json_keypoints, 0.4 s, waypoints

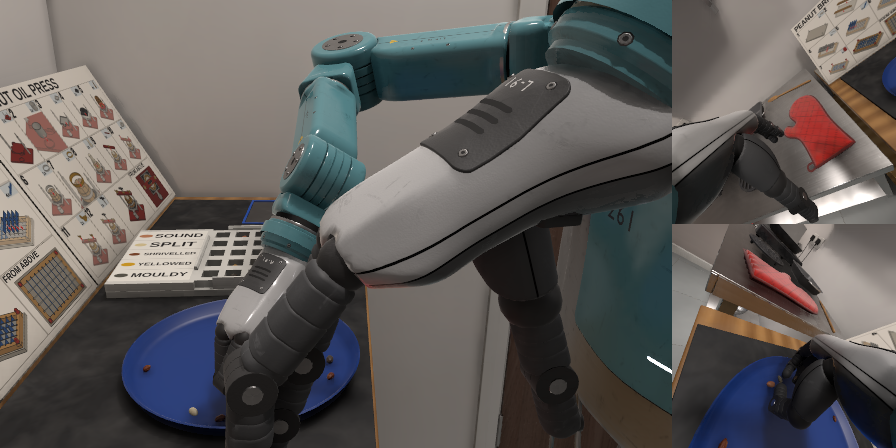R 486 -75 31, 4 3 -100, 77 63 6, 3, tips 18 34 107, 18 61 108, 6 43 74. L 446 244 237, 0 0 -100, -100 0 0, 96, tips 15 12 123, 21 -106 124, 4 -106 125. Base. Camera 517 422 391, -20 -92 -35, -98 21 0
{"right": {"points": [480.7, -78.7, 150.6, 477.1, -81.9, 30.1, 495.2, -67.2, 31.5], "thumb": [17.9, 33.6, 106.7], "index": [18.2, 60.8, 107.8], "middle": [6.1, 43.3, 74.1]}, "left": {"points": [445.9, 243.9, 356.9, 388.0, 243.7, 236.8, 504.0, 243.8, 237.0], "thumb": [15.2, 12.0, 123.1], "index": [21.2, -105.7, 124.2], "middle": [4.1, -106.2, 125.3]}, "base": [0.0, 0.0, 0.000]}

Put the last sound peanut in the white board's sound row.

{"right": {"points": [477.3, -73.8, 132.2, 473.5, -77.0, 11.7, 491.9, -62.1, 13.0], "thumb": [18.0, 33.1, 105.9], "index": [18.2, 60.6, 107.7], "middle": [6.1, 43.4, 74.3]}, "left": {"points": [446.0, 243.8, 356.8, 388.0, 243.7, 236.7, 504.0, 243.8, 236.8]}, "base": [-0.1, -0.1, 0.000]}
